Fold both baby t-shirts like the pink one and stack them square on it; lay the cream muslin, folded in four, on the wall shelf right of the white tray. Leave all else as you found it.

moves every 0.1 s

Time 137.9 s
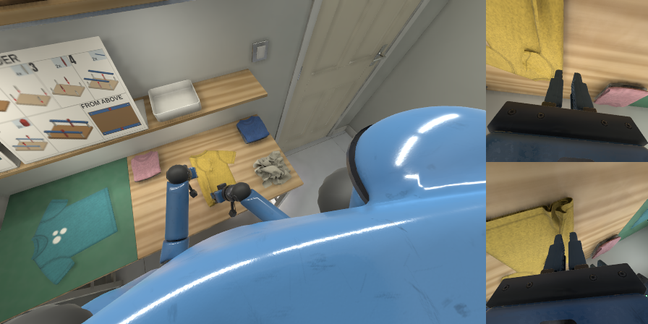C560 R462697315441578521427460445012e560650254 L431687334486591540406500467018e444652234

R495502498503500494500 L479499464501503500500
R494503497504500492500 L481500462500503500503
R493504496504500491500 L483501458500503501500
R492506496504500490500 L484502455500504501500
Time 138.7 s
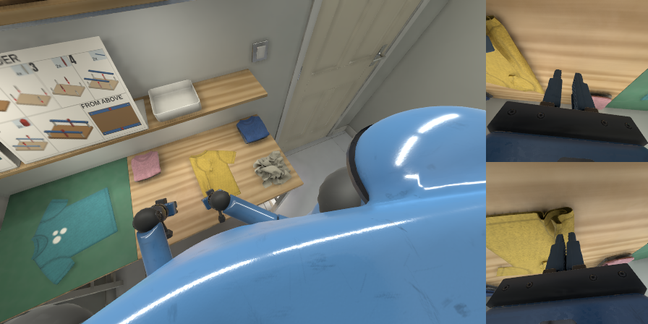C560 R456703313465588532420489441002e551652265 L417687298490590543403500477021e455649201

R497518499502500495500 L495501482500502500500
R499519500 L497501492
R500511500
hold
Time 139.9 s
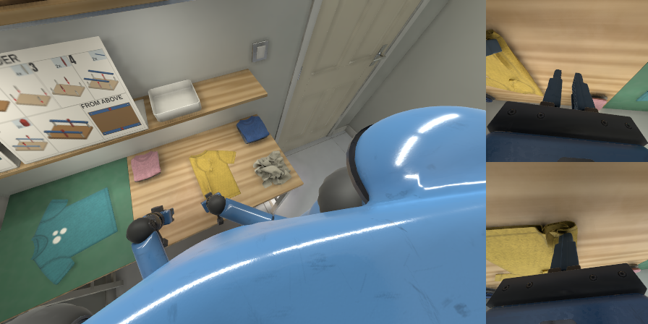C560 R455710312468589533419493441000e549652266 L415688293491590543402500479021e459647198

R500501500
R500502500
hold
hold
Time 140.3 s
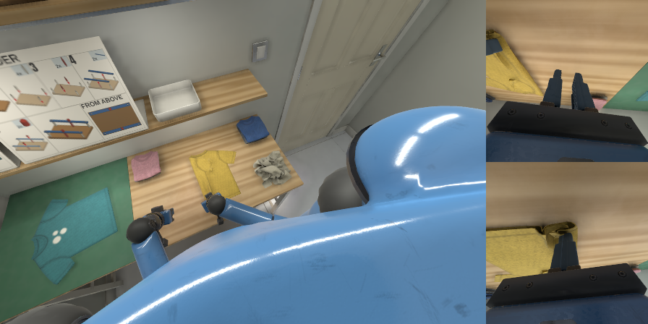C560 R455711312468589533419493441000e549652266 L415688293491590543402501479021e459647198

R500501500
hold
hold
R501501500
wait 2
R500501500
R499501499
R497501498
R496501498
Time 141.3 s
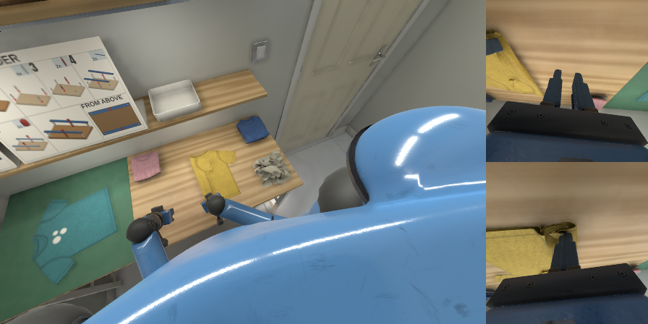C560 R455711312468589533419493441000e548652266 L415688293491590543402500479021e459647198

R495501498
R494501497
R493501497
R493501497
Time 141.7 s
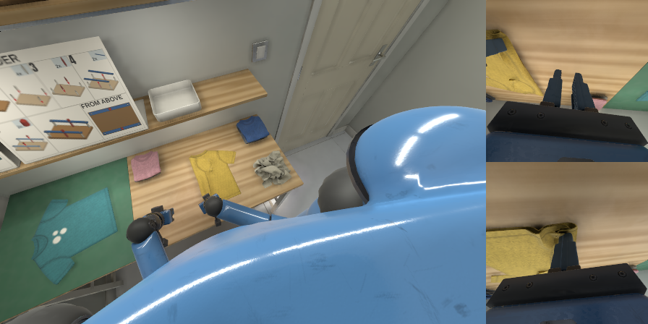C560 R452711311469589533419493441000e546652267 L415688293491590543402500479021e459647198

R494501498
R495501498
hold
R498501499
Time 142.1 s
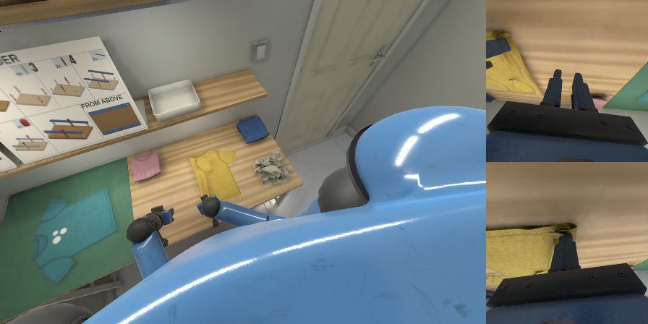C560 R450711310469589533419493441000e545652267 L415688293491590543402500479021e459647198

hold
hold
hold
R500490500 L503500502
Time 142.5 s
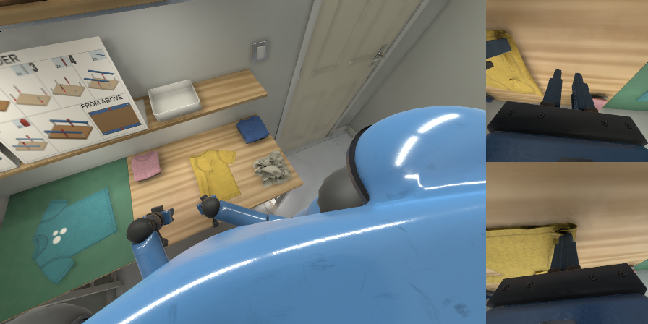C560 R450710310469589533419494441000e545652267 L415688293491590543402500479021e459647198

R500480501500500500510 L507500504
R502476505500501499507 L513500505500502500500
R505475510500502498509 L517500506500503500500
R510476520500503498500 L519501506500503501500
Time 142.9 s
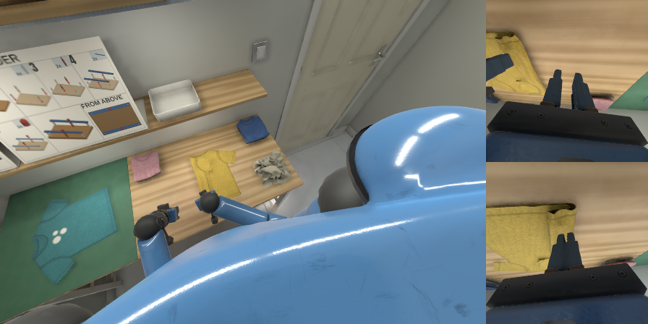C560 R452700313471589534418495443004e545652267 L421688295492590543402500482021e456647197

R514478529500503498509 L521503506501504500500
R517480537500503498500 L523504506501504500500
R519483542501503498513 L524504507500503500500
R521486544501503498500 L524504508500504500500
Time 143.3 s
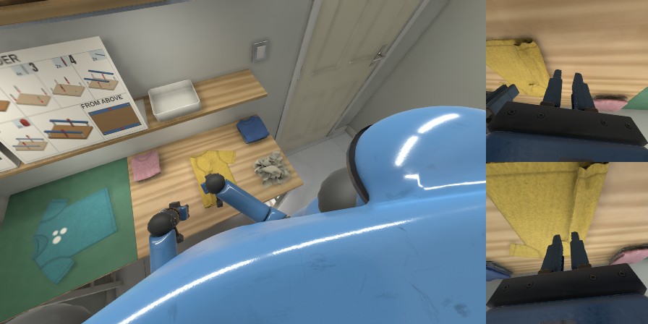C560 R460691330475590535415497447017e542652268 L432690298494590544401500487021e451647194

R521490543501503497503 L525504508501504500500
R519494541501503498500 L526504509501503500500
R517497538500503498500 L528504511500502500500
R517500537500503499500 L532504514
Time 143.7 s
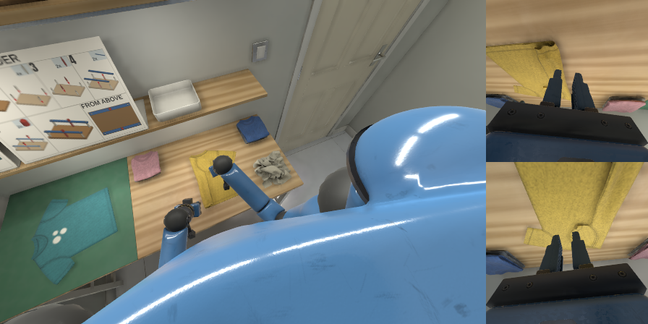C560 R468689348479591536413500450020e538652273 L444692303495589545400499491021e444648196

R517502537500503499500 L535504516500501499500
R517504538500503499500 L537504517
R517505538500503500503 L539504518
R517506538500503500500 L541505519500500500500
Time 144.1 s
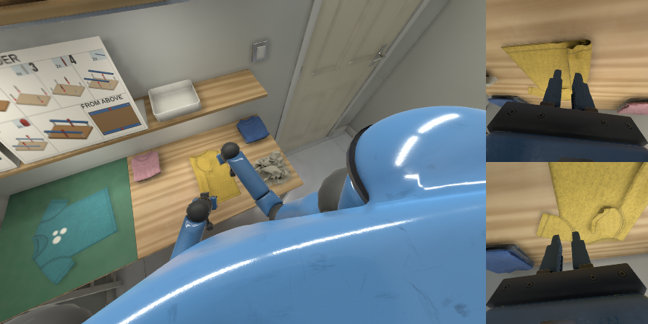C560 R476691365481591536411500454020e535651279 L461694310496589545400500491021e440650206

R516507536500503500500 L542506519
R514509533500503500500 L541506519
R512511530500503499504 L538507518
R508512525 L534509516
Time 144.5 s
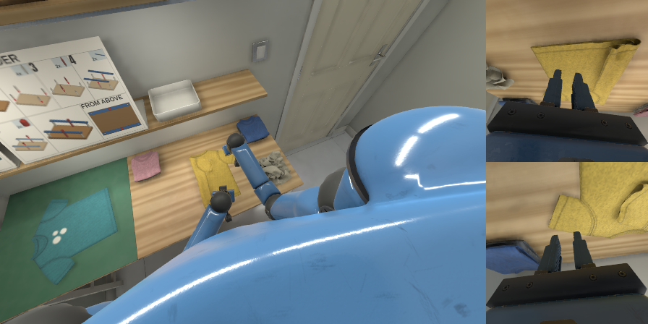C560 R482696379483591537409500458024e531649287 L478697319495589545400499491021e443652221

R504514520500502500500 L530512514
R502522516 L525520514
R501529512 L521527513
R500528508 L515525510
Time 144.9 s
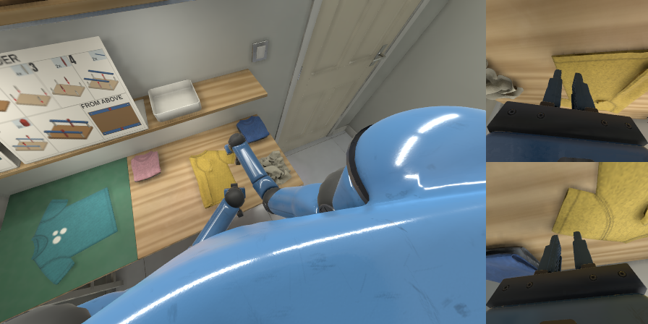C560 R483705386483592537409500459024e530648293 L488705324495589545400499491021e448652230

R499521504 L509518507
R499511501 L504510504
hold
hold
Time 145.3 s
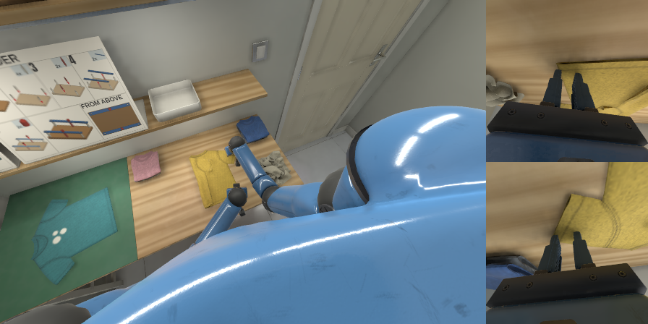C560 R482711387483591537409500459024e529647295 L491710326496589545400500491021e450652233

R500499500
hold
R500501500 L500501500
R500502500 L500502500
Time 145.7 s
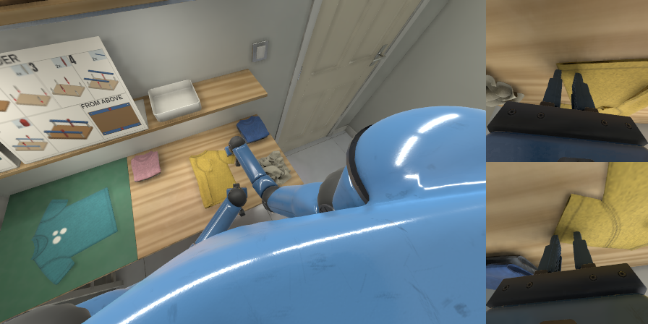C560 R482711387483591537409500459024e529647295 L491711326496589545400500491021e450652233

R500502500 L500502500
R500502500 L500502500
R500502499 L500502500
R500502500 L500502500
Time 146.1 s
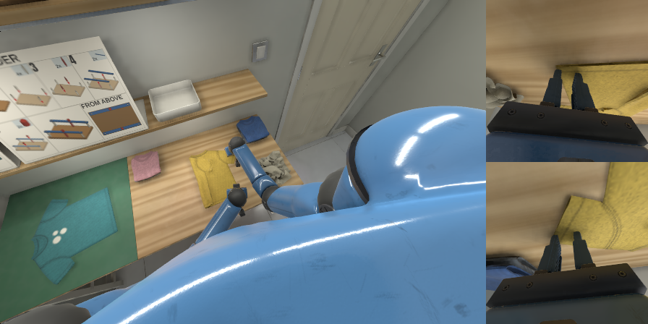C560 R482712387483591537409500459024e529647295 L491712326496589545400500491021e450652233

L500502500
L500502500
R500503500
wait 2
R500503499500500500495 L499502500500500500495
R499503499
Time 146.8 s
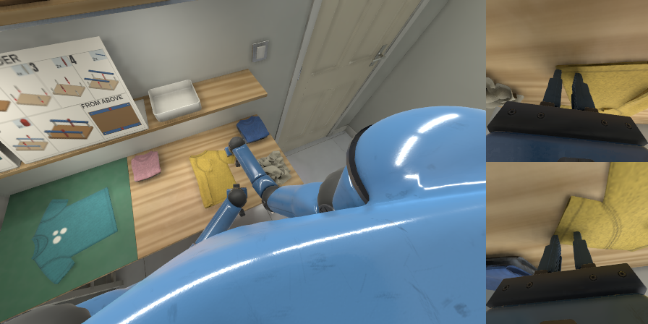C560 R482712387483591537409500459024e529647295 L491712326496589546400500491021e450652233

R498503499499500500490 L498502499499500500490
R497503499 L497502499499500500490
R497503498500500500497 L497501500
L497502500
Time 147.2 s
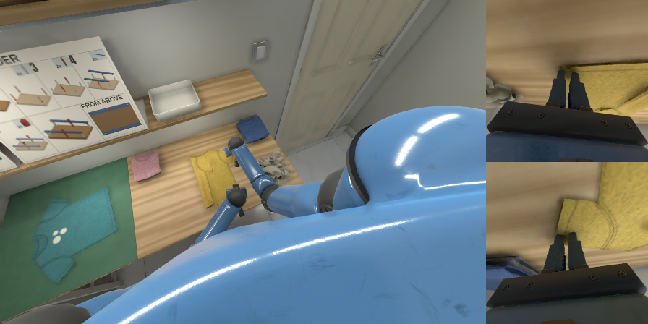C560 R481712387484591538409500459011e528647295 L490712326496589545400500492011e450652233

R498503498499500500497 L497502500500500500497
R498503498 L497502500
R498503499499500500497 L497502500
R497503499 L496502499500500500497
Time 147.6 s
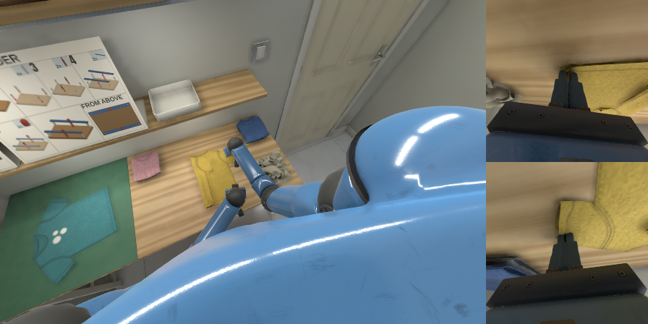C560 R480712386484591537409500459002e528647295 L489712326496589545400500492006e449652232

hold
R499503499500500500500 L498503500
hold
hold
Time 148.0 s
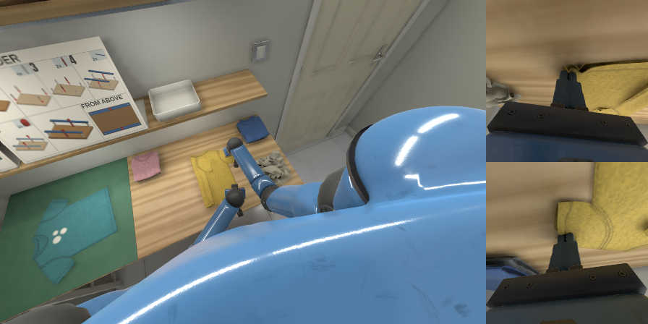C560 R480712386484591538409500459002e528647295 L489712326496589546400500492003e449652232

hold
hold
hold
L499502499
hold
L499503500
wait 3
R500504499
L499502500
R500503499
L499503500
hold
R500504499
hold
hold
R500503499 L499502500
hold
L499503500
R500504499
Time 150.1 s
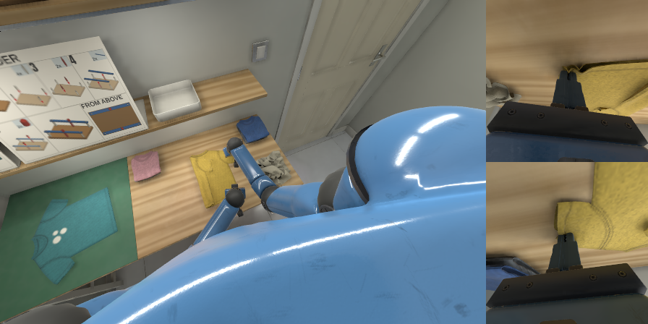C560 R480712386484591538409500459002e528647295 L489712326496589546400500492003e449652232

hold
hold
R500503499
hold
R500504499
hold
L499502500
hold
L499503500
R500503499
hold
hold
R500504499
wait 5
R500503499
hold
R500504499
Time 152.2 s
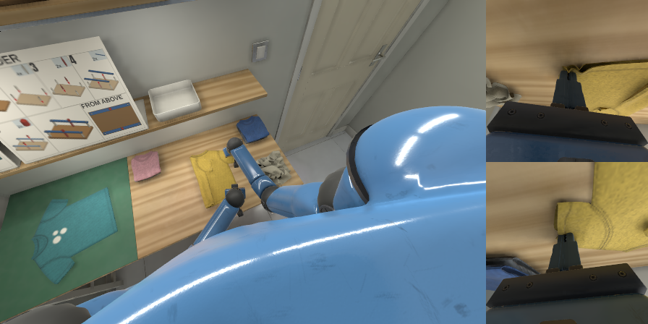C560 R480712386483591538409500459002e528647295 L489712326496589546400500492003e449652232

hold
hold
L499502500
hold
L499503500
R500503499
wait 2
R497498498499500501500 L498501499
R493492496 L497499499
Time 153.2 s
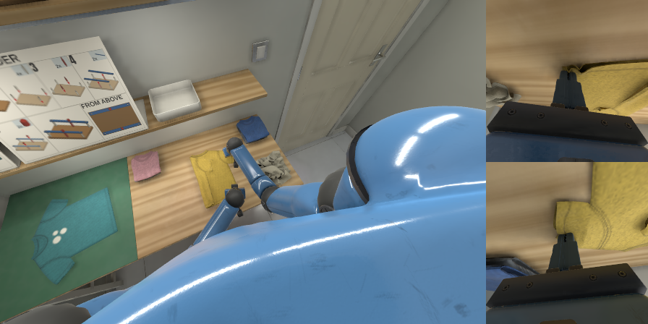C560 R479711385483591537409499459002e528647295 L488712326496589546400500492003e449652232

R488485495499500502500 L497496499500500500495
R485481493498500503500 L497493498
R484481492498501503500 L496492497
R483482492499500503500 L495493497501499500500
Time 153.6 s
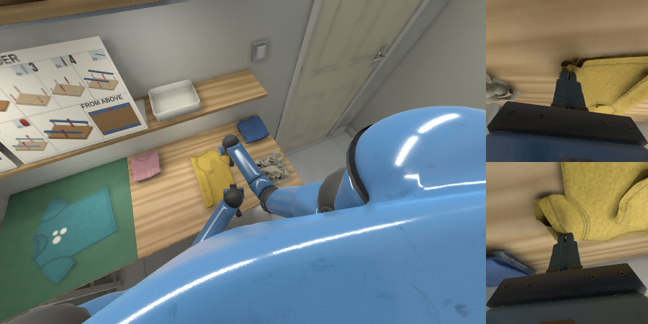C560 R473703382479591535409495460002e527647294 L487709325496589546400500491002e448652230

R481482492499500502500 L494494497
R480483491499500502500 L493494497502500501500
R479485491499500502500 L493494497
R478487490499500502500 L493495497501500500500
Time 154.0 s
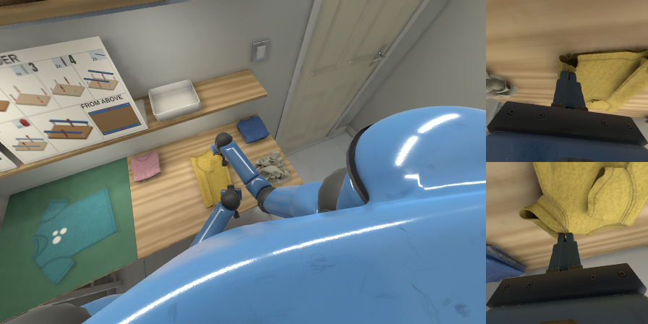C560 R463696378477591534409492460002e525647294 L484706324495588548400500491002e446652227

R478491490499500503500 L492497497501500500500
R478497491499500503500 L492499496502500500500
R480503491498500503500 L493501496
R488503494 L496501498
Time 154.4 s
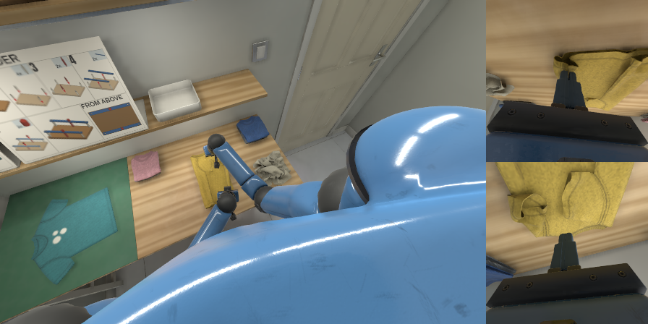C560 R455695374473591532409487460000e522646294 L480706322495587549400500491002e444652224

hold
R500500500
hold
hold
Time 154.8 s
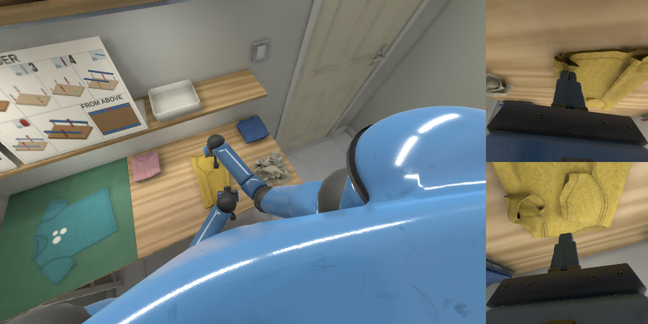C560 R454695374473591532409487460000e521646294 L480706322495587549400500491002e444652223

R505500501501500499509
R509501503501500497522
R513504504502500496500
R515506505503500495536
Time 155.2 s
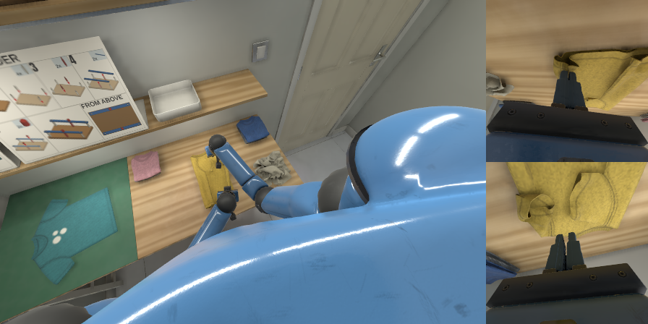C560 R459697375477591534409492460015e522646294 L481706322496587549400500491002e444652224

R514507504503500495500
R511508504502500495520
R508510503502500496500
R505511502
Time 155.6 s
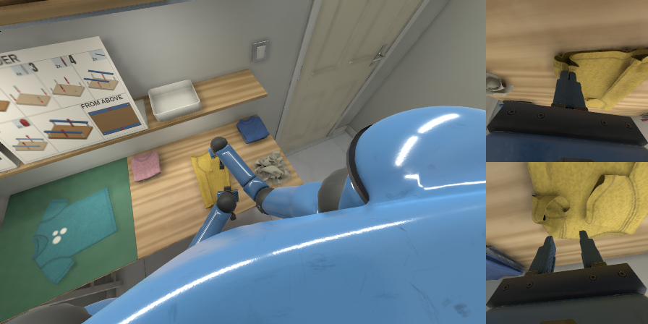C560 R463701377483591537409499459042e523646293 L481706322495587549400500491002e444652224

R503514500501500499500
R502515501
R501516500
R501514500
